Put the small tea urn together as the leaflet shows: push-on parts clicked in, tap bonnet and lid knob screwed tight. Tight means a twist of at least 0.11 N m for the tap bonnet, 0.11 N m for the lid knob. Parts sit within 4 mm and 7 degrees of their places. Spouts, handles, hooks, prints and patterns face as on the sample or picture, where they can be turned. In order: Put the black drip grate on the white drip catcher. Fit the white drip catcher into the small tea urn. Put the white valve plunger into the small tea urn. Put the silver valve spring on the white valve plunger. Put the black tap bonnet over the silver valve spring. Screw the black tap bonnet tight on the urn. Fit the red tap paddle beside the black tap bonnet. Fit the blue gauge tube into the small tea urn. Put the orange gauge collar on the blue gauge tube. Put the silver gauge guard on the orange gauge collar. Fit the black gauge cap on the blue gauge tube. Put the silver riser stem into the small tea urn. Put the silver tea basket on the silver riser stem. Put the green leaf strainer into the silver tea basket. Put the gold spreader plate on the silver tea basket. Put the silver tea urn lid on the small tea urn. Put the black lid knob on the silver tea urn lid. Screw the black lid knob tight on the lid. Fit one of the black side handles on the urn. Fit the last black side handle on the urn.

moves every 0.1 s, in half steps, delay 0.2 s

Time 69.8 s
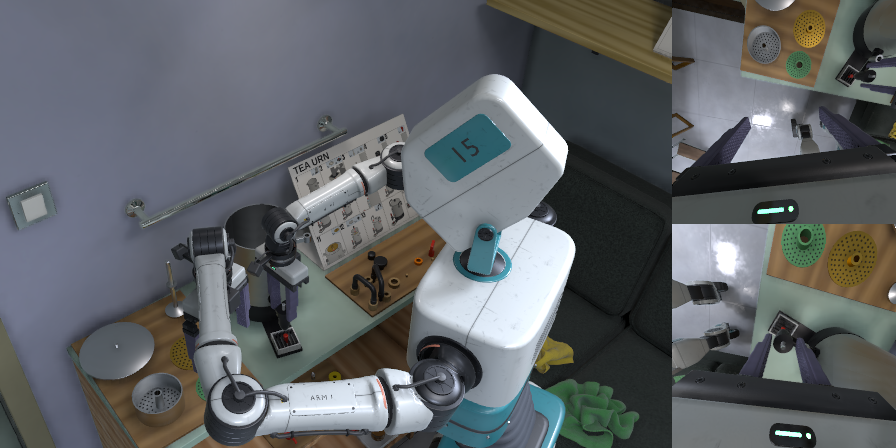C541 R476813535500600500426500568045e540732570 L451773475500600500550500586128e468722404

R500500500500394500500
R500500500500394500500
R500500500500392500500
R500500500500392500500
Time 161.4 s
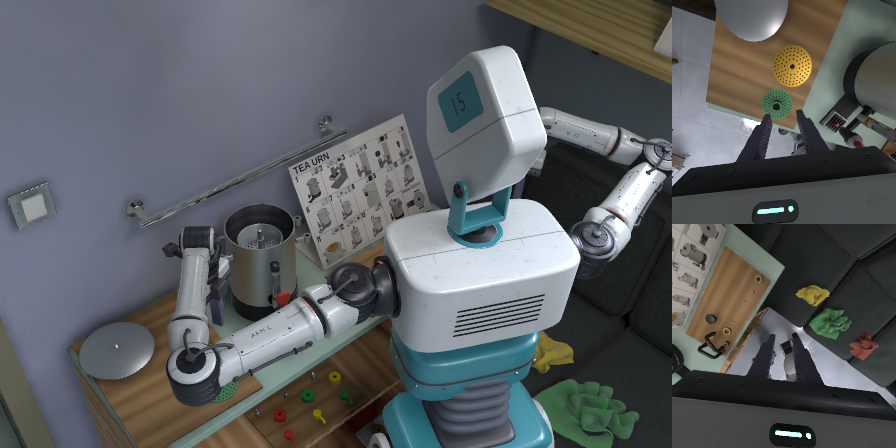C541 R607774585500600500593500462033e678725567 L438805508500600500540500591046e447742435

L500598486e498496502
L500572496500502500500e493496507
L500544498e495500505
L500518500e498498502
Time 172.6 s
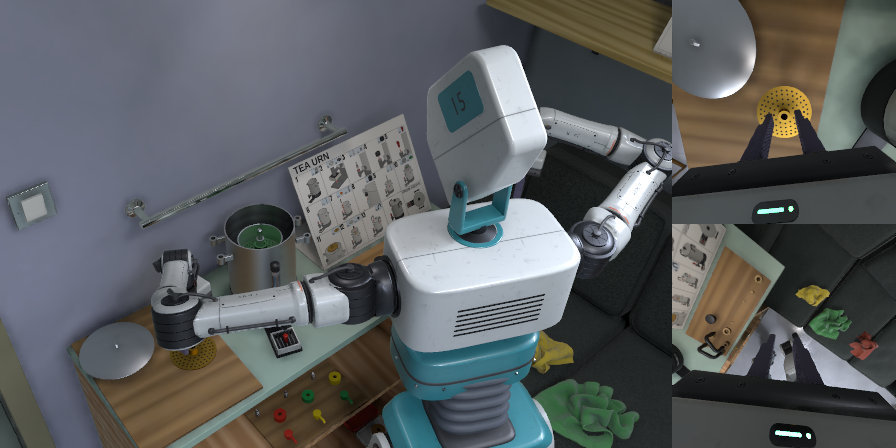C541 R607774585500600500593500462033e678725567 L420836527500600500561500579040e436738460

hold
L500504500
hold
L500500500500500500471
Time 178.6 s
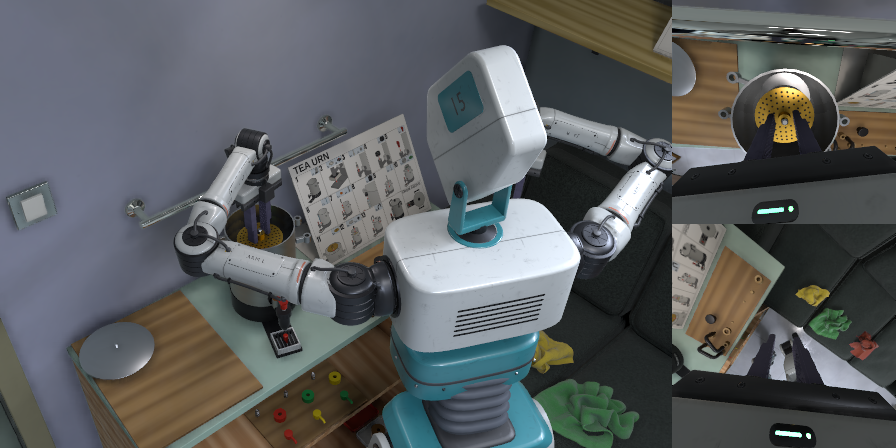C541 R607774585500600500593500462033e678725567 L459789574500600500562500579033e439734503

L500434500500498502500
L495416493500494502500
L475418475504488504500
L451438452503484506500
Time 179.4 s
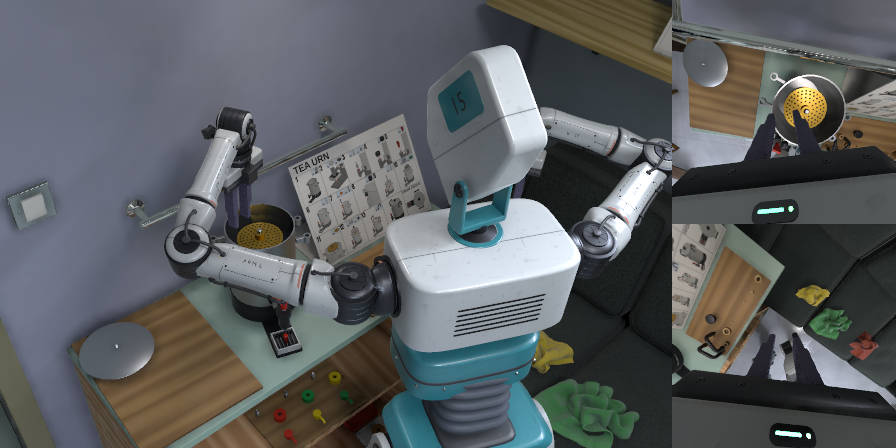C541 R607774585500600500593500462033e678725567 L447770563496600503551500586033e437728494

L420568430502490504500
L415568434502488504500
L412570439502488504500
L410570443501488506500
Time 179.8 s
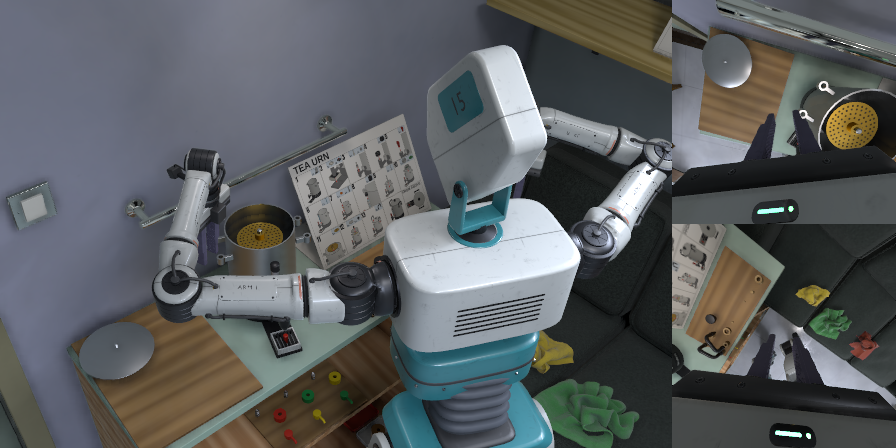C541 R607774585500600500593500462033e678725567 L430784546493600504543500590033e435734473

L407568449501488506500
L405566455501490506500
L402568460502490504500
L402570464502490504500
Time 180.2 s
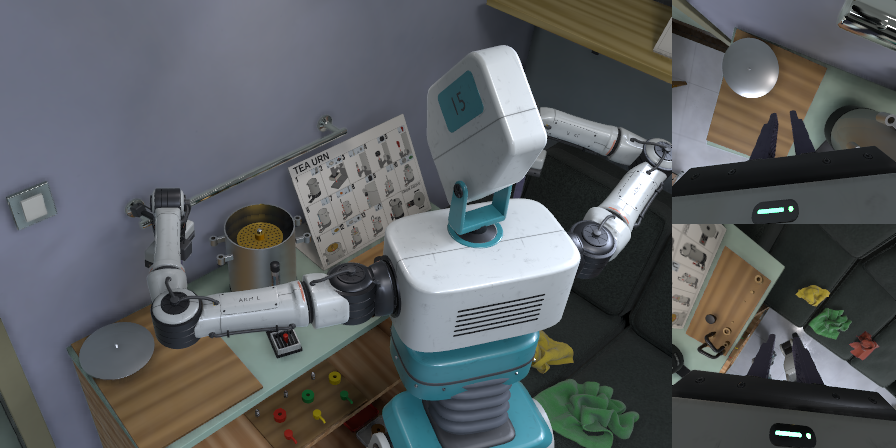C541 R607774585500600500593500462033e678725567 L410799534489599504535500594023e436735460

L401572470501490506500
L406574477501490506500
L419574486502492504500
L438570497502492504500
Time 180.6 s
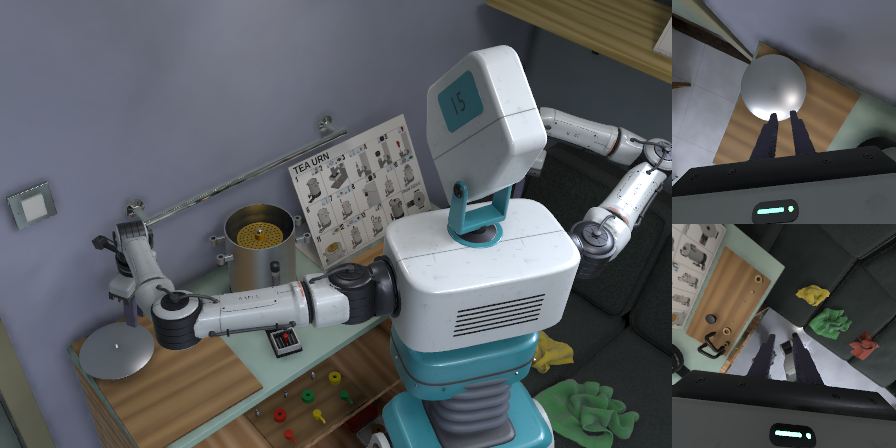C541 R607774585500600500593500462033e678725567 L388815526486599504528500596023e436736460

L463554504
L485534506
L497516506502500502500
L500504504
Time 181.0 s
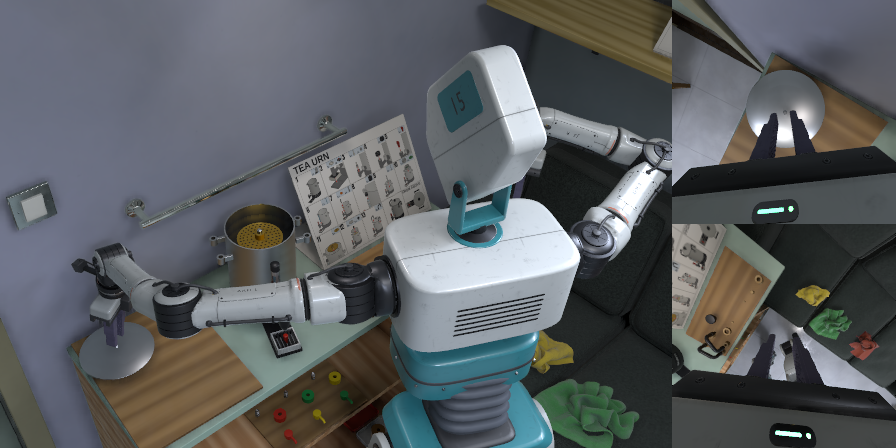C541 R607774585500600500593500462033e678725567 L376828525484599503523500597023e435740468

hold
hold
hold
hold
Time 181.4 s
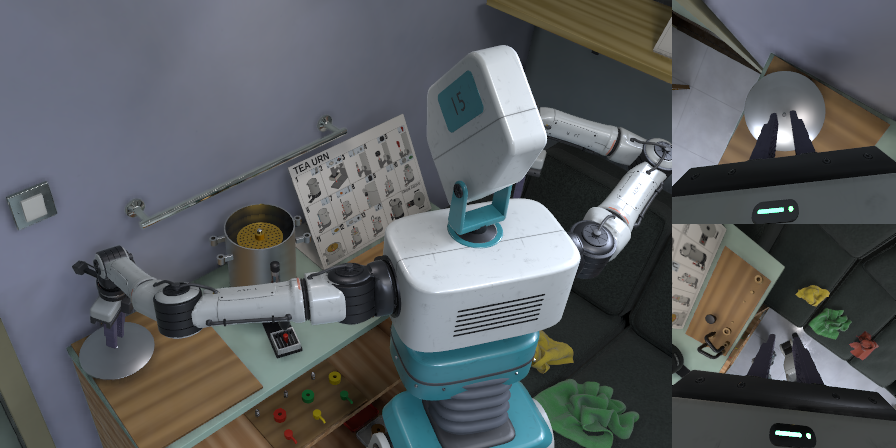C541 R607774585500600500593500462033e678725567 L376829525483598504523500597023e435740469

hold
L498512502
L496524502
L496528502
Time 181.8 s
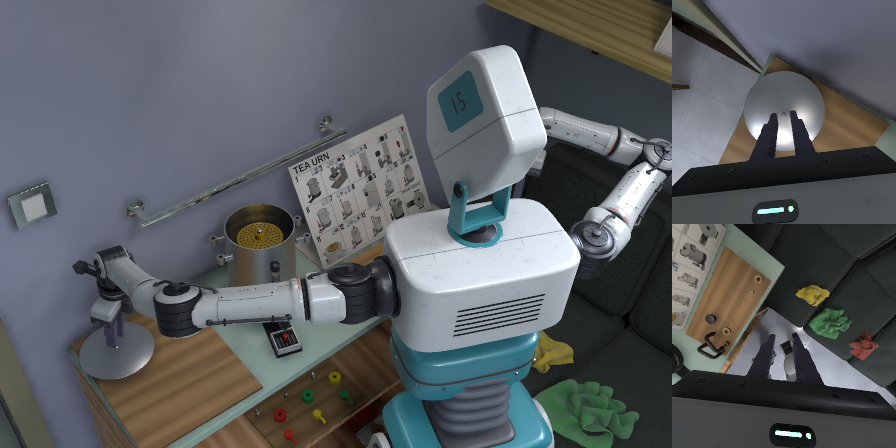C541 R607774585500600500593500462033e678725567 L376829526483598504523500597023e435740469

L496522500
L498512502
L500504500
hold
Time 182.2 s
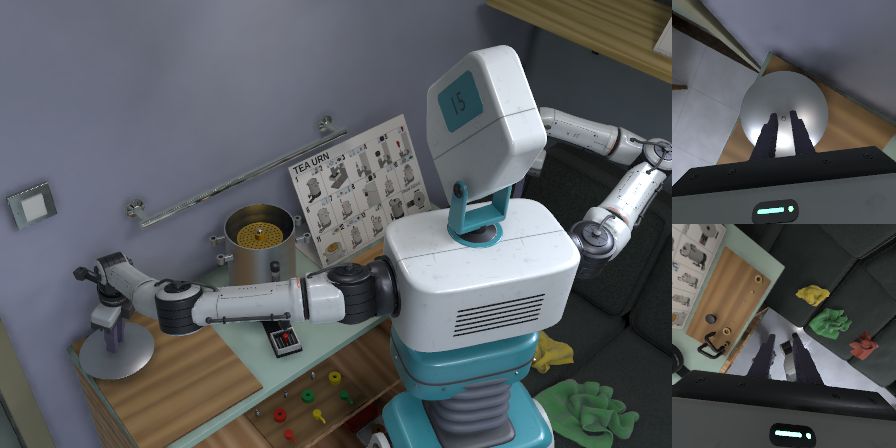C541 R607774585500600500593500462033e678725567 L375834526483598504523500597023e435742472

L500500498500500500477
hold
hold
hold
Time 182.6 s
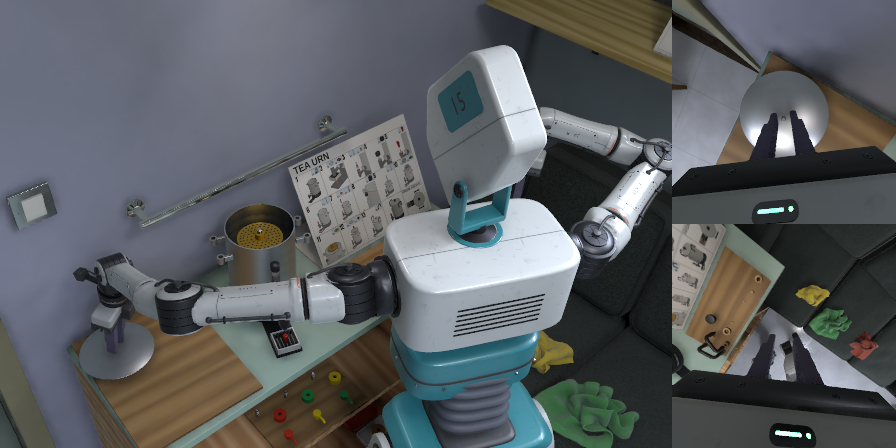C541 R607774585500600500593500462033e678725567 L375835526483598504523500597023e435742472

hold
hold
hold
hold
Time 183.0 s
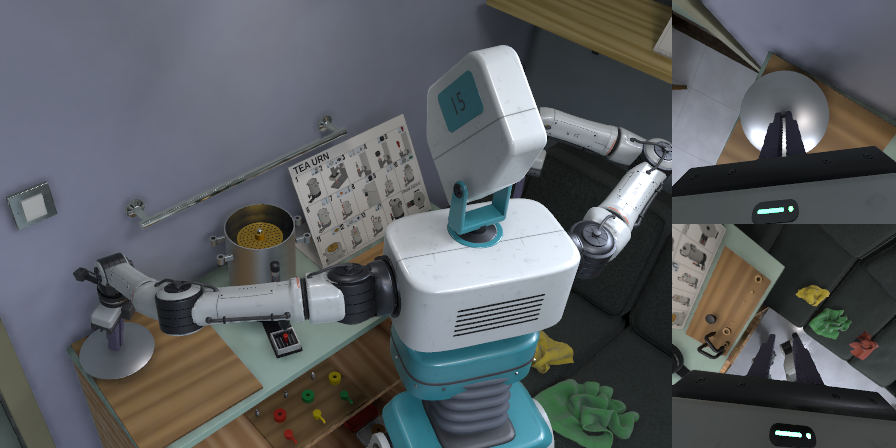C541 R607774585500600500593500462033e678725567 L375835526483598504523500597007e435742472

L500488500
L502472498
L511450489
L520430480500500500500
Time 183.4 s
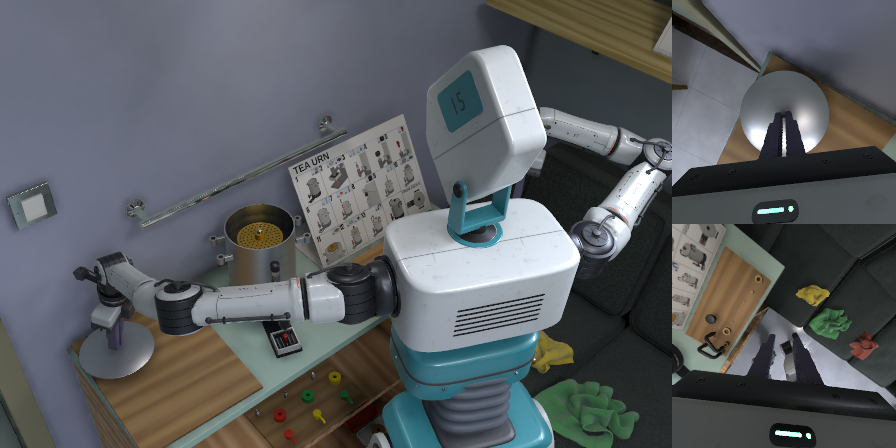C541 R607774585500600500593500462033e678725567 L375833526483599504523500597007e435742471

L532410471
L540396466
L546388465
L552388470
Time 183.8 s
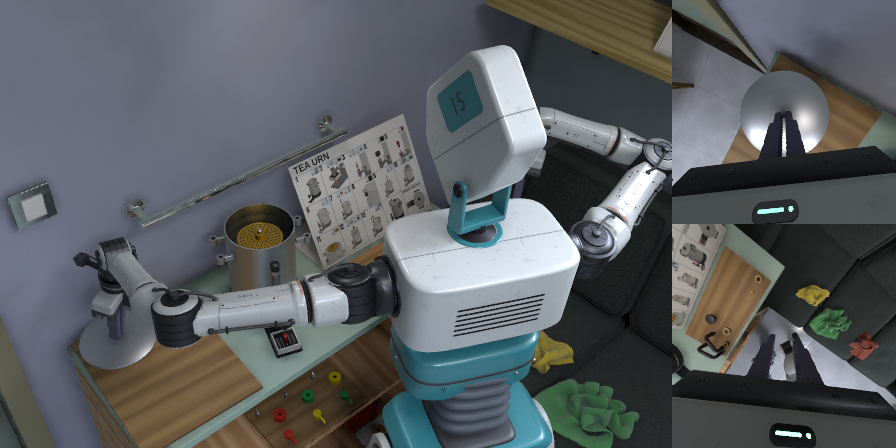C541 R607774585500600500593500462033e678725567 L381817521483598504523500597007e436737461

L559392477
L566394484e512500465
L577402497
L587414514500502498500
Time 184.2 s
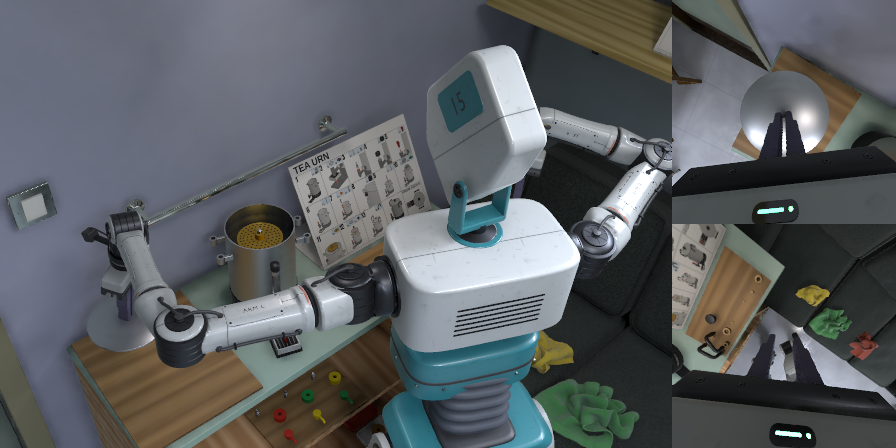C541 R607774585500600500593500462033e678725567 L392793515483598504523500597007e440733448

L597436536498504498500
L604458555500504498500
L602472570500504498500
L600476578500504498500
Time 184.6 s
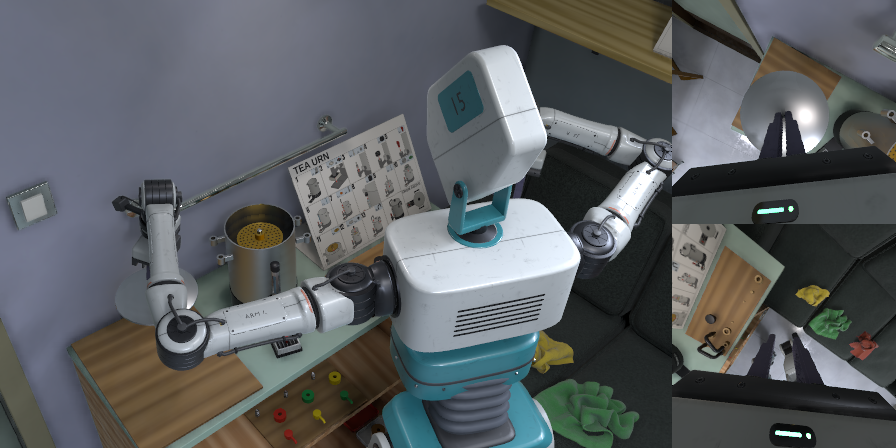C541 R607774585500600500593500462033e678725567 L412776519483598504525500597007e441733446

L595478586500504498500
L588478591
L581478596500504498500
L577478600e500492621
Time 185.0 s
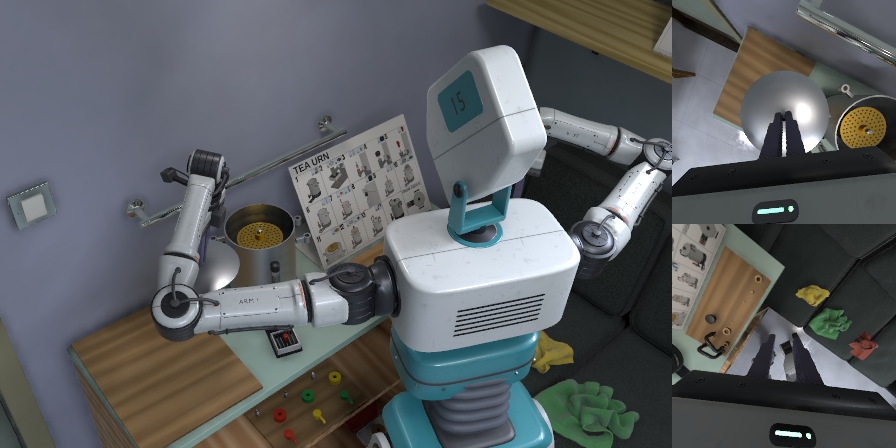C541 R607774585500600500593500462033e678725567 L433771536483598505527500596007e436734462

L572480603e510484620
L568486603502502500500e519476611
L565498598502504500500e525464594
L556510589502504500500e527460576
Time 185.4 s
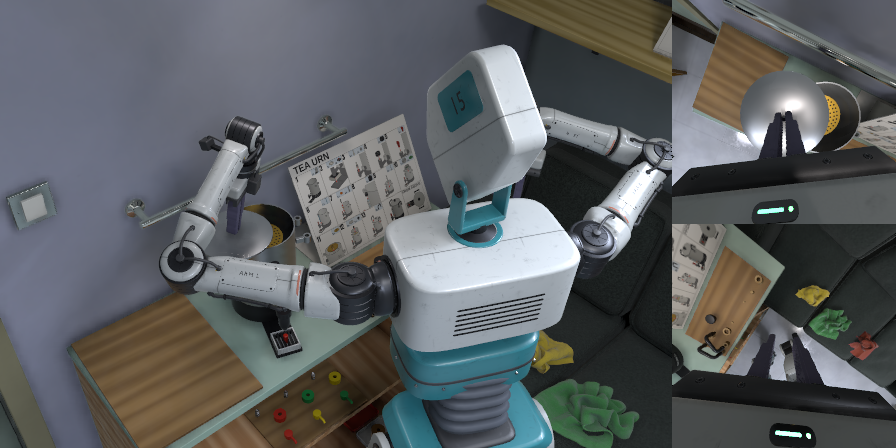C541 R607774585500600500593500462033e678725567 L449767558484599504528501596007e435732488

L535522559e517472540
L515530524502502500500
L504520504
L500506500
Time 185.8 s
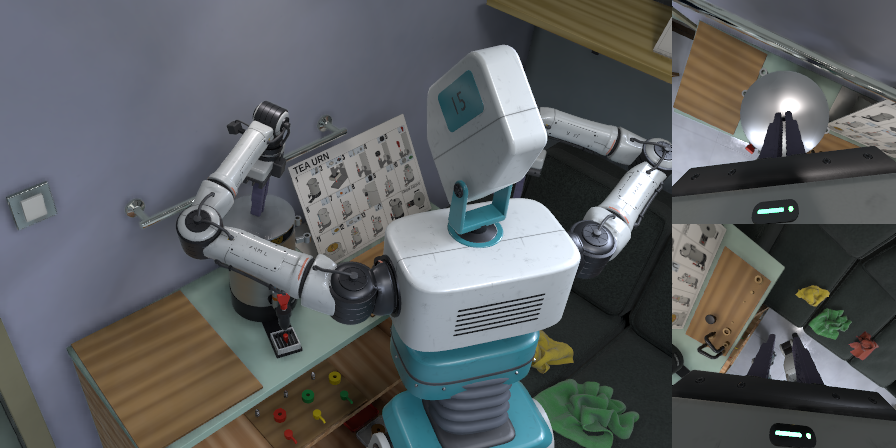C541 R607774586500600500593500462033e678725567 L459770574483598505530501595007e441725505

hold
hold
hold
hold
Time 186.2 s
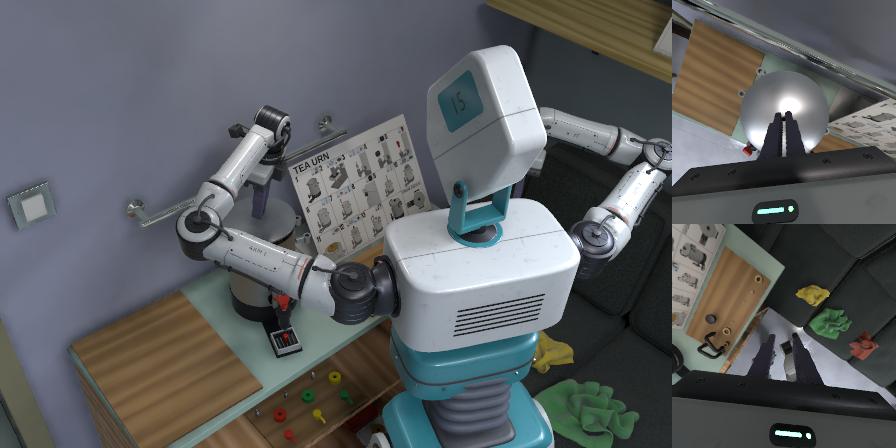C541 R607774585500600500593500462033e678725567 L460772575483598505531500595007e441726505

hold
L500506498
L500512498
L500512498
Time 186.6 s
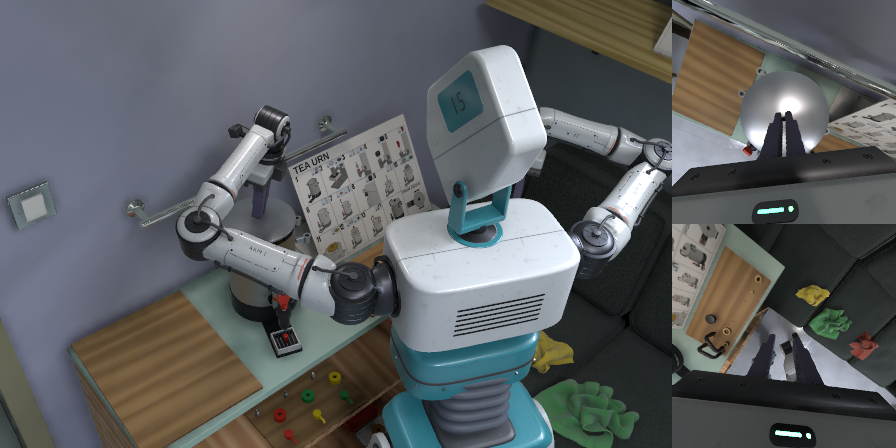C541 R607774585500600500593500462033e678725567 L460772575483598505531500595007e441726505

L500508500
L500510500
L500512500
L500508500
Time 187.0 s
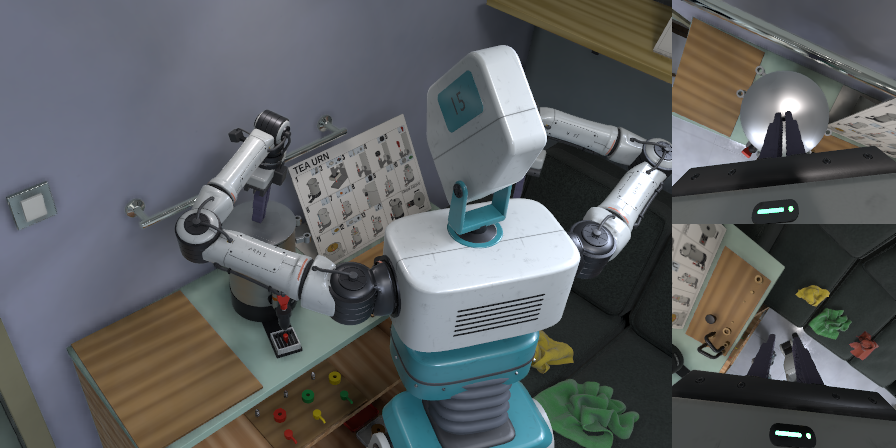C541 R607774585500600500593500462033e678725567 L460775574483598505531500595007e440727505

hold
hold
L500502500500500500510
hold
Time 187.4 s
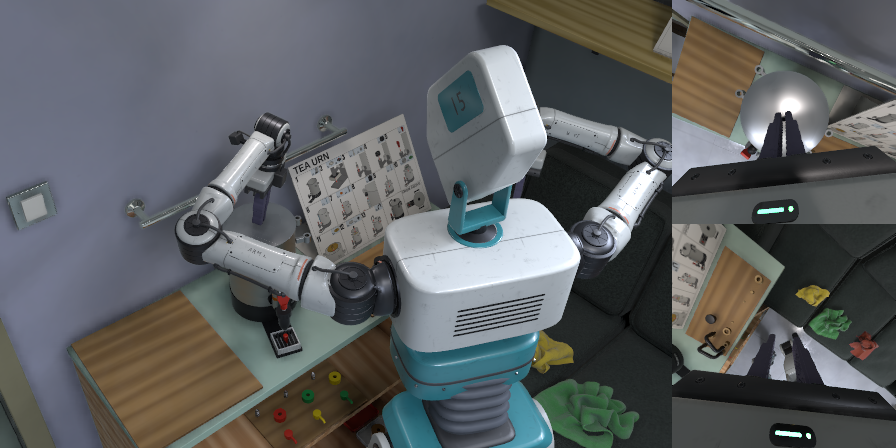C541 R607774585500600500593500462033e678725567 L460776574483598505531500595007e440728504

hold
hold
hold
hold
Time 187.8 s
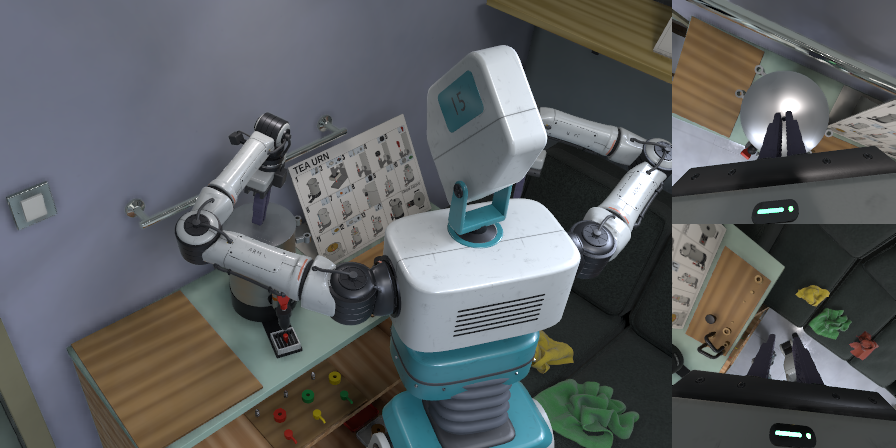C541 R607774585500600500593500462033e678725567 L460776574483598505531500595017e440728504

hold
hold
L500488500
L500474500500496500500
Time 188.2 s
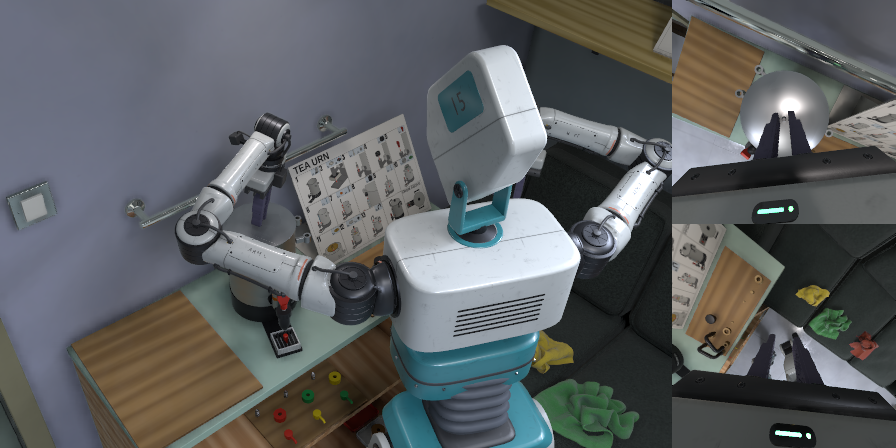C541 R607774585500600500593500462033e678725567 L460776574483598505531500595017e440728504

L504472500500476498500e509476513
L512478501498450498500e512464516
L525484507500428498500e521458529
L541490513500416496500e526454533
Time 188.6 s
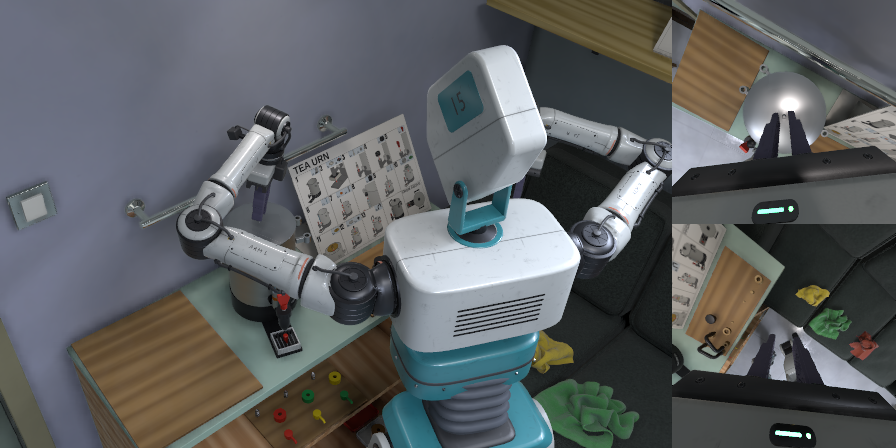C541 R607774585500600500593500462033e678725567 L460772574484599503518500598017e441725505

L562500519500412496500e533464546
L580508525502410496536e538482557
L597518534502412496500e543494563
L608526539502416496500e549500566
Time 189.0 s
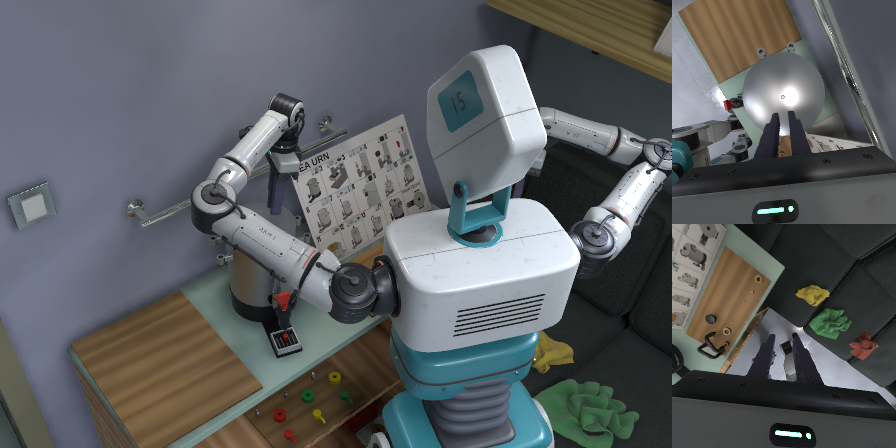C541 R607774585500600500593500462033e678725567 L471771578487599494457500590017e447716513

L610530539504426498500e551502562
L604530536504432498500e550504554
L597532534504428498500e547508548
L589534535504420498500e545506542
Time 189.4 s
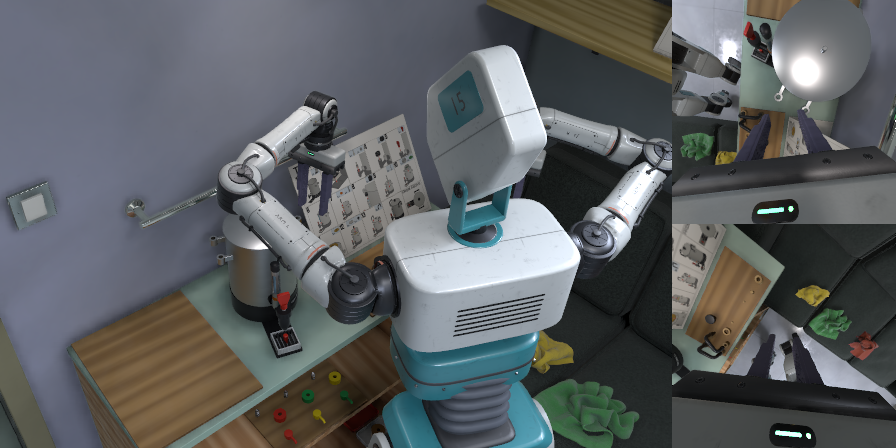C541 R607774585500600500593500462033e678725567 L494776586494599490413500550053e457715528

L585540532506412499500
L581546532506410501500
L573550529506410501500
L565556526506410501500
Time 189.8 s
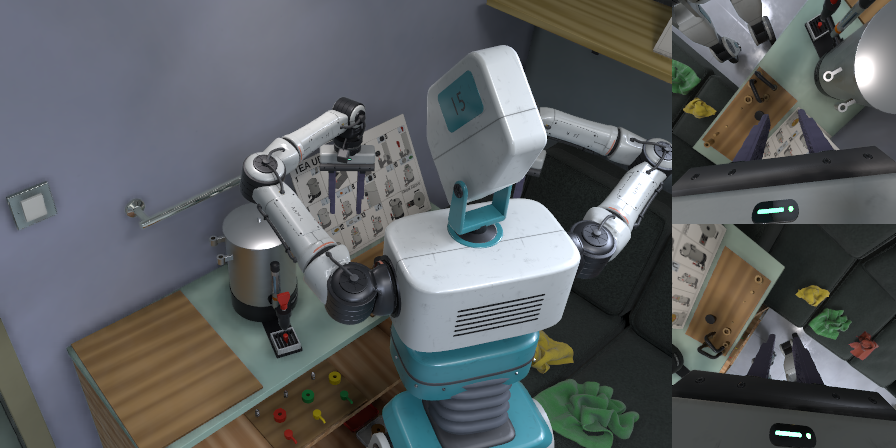C541 R607774585500600500593500462033e678725567 L514784593500600491400499490053e468717537

L558562523504410500500
L550566522504410502500
L542570519504410502500
L537576514504410502500
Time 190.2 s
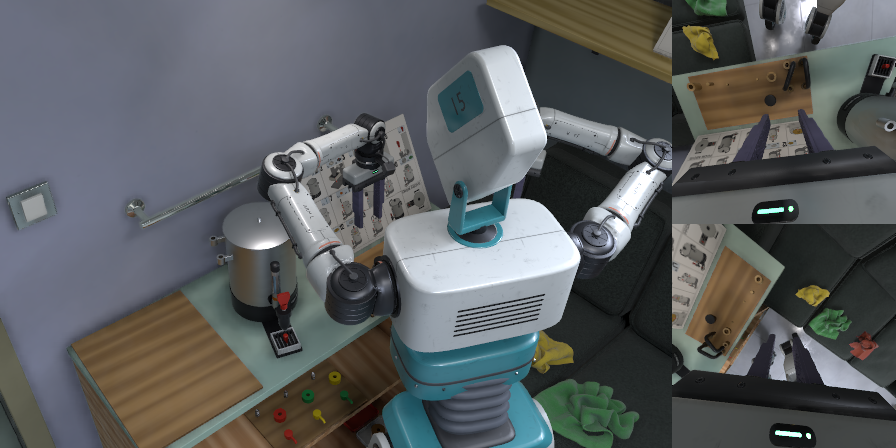C541 R607774585500600500593500462033e678725567 L528797598504600495429499430053e476721544

L529582513504408504500
L521584511502410504500
L513586506500414504500
L508582503500424504500
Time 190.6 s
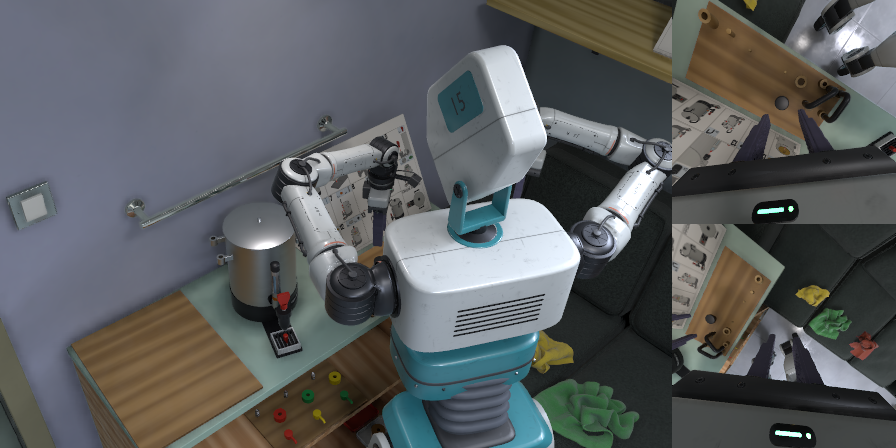C541 R607774585500600500593500462033e678725567 L535815602502600499490500401053e483727548

L504562500502450502500
L502538500502474500500
L500518500500490500500
hold
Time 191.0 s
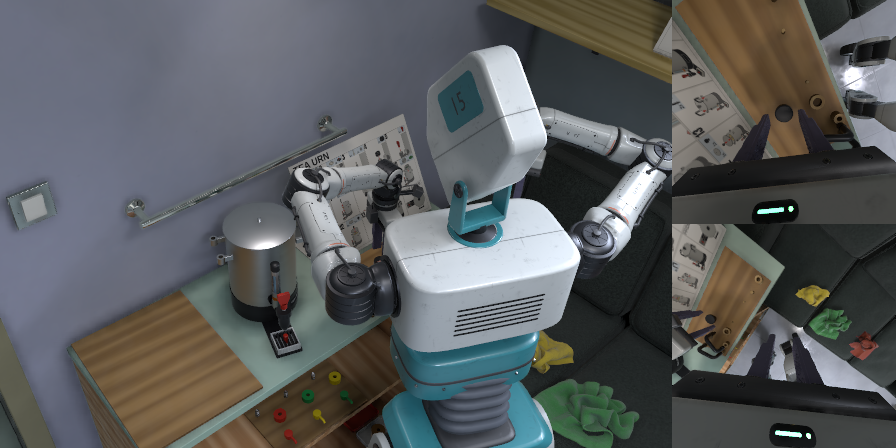C541 R607774585500600500593500462033e678725567 L537830602500600500536500407053e489736551

hold
hold
hold
hold
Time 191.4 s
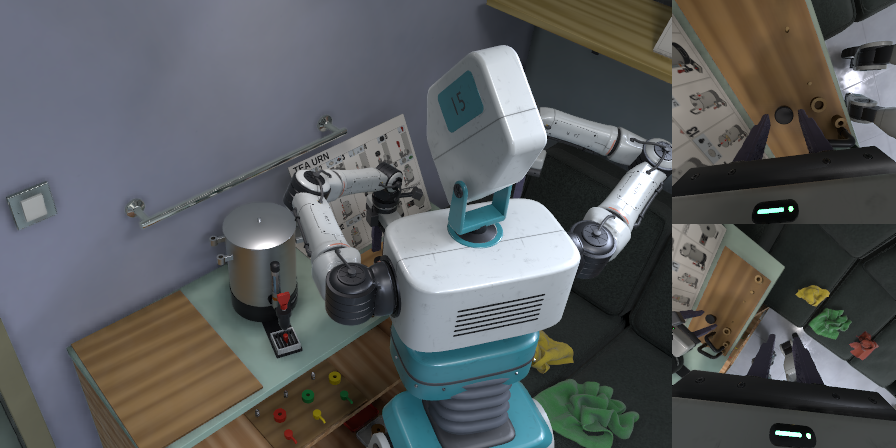C541 R607774585500600500593500462033e678725567 L537832602500600500538500408053e490737551

hold
L500514500
L500528500
L500532500
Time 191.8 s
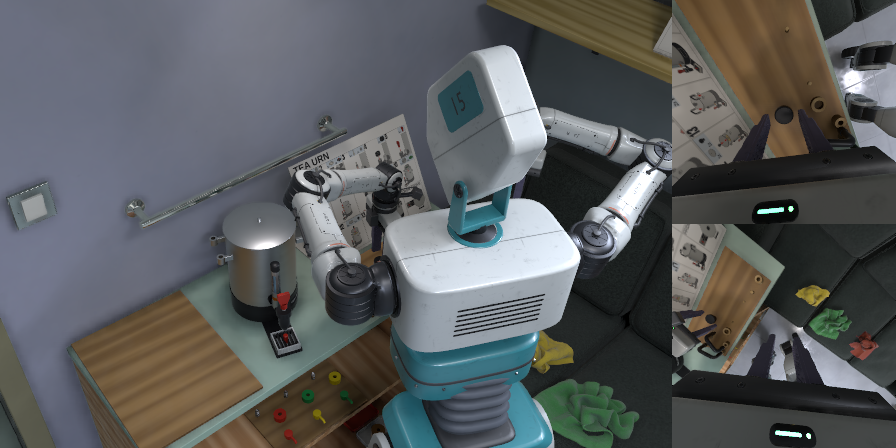C541 R607774585500600500593500462033e678725567 L537832602500600500538500408053e489737551

L500526502502500500500
L500516500
hold
hold
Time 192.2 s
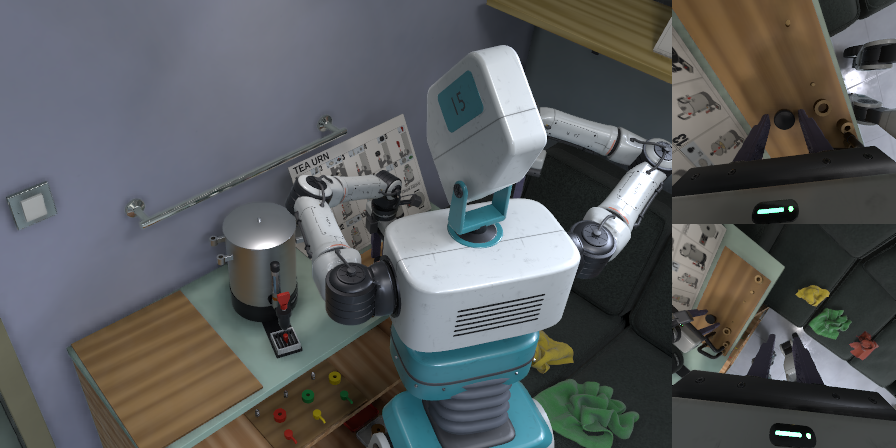C541 R607774585500600500593500462033e678725567 L537838602500600500538500408053e491740551

L500498500500500500472
hold
hold
hold
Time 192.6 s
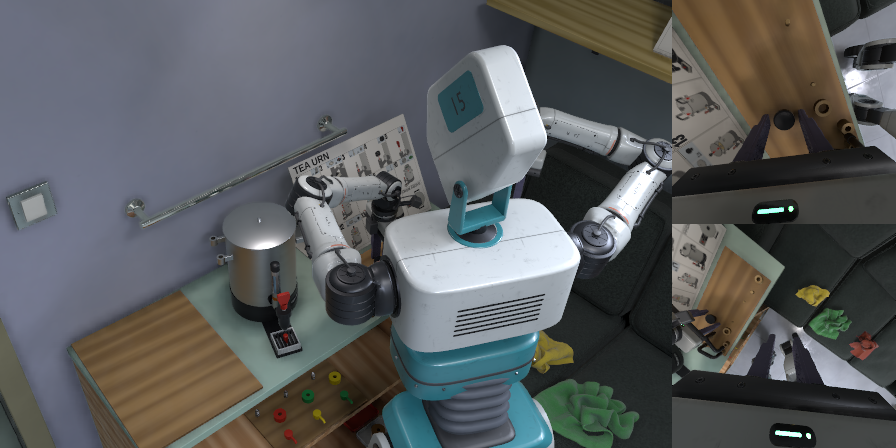C541 R607774585500600500593500462033e678725567 L537838602500600500538500408053e491741551

hold
hold
hold
hold
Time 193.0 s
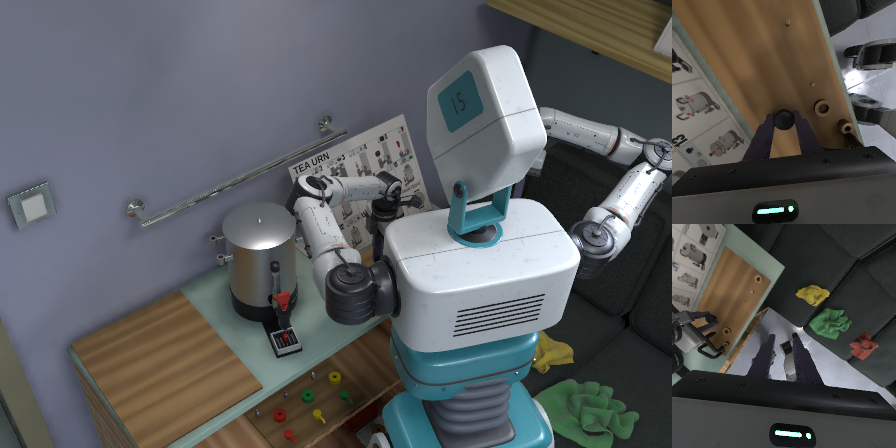C541 R607774585500600500593500462033e678725567 L537838602500600500538500408036e491741551

L500486500
L500464500500498500500e498472502
L496434500500494500500
L490408497498488500500
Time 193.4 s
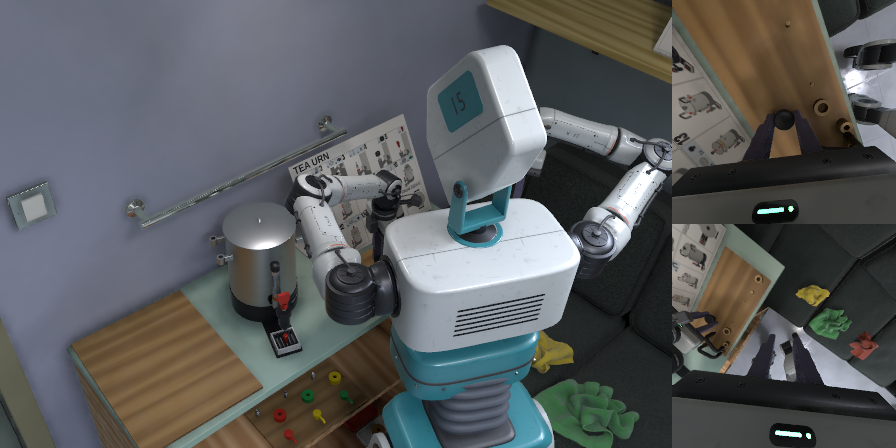C541 R607774585500600500593500462033e678725567 L537836602500600500538500408036e490740551

L481392492498486500500
L469386488500486500500
L456390483500484500500
L446398480498484500500
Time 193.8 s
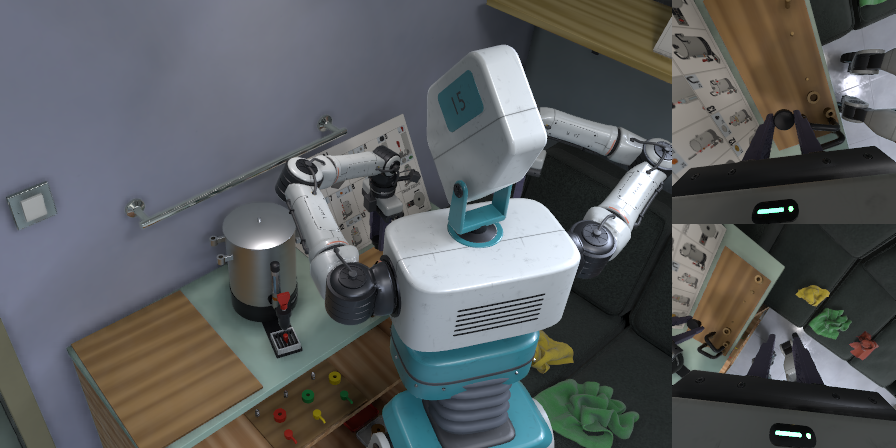C541 R607774585500600500593500462033e678725567 L534815601500600501546501411036e486728549

L434406476498484500500
L423414473498486500500
L413424468498486500500
L407432467498486500500
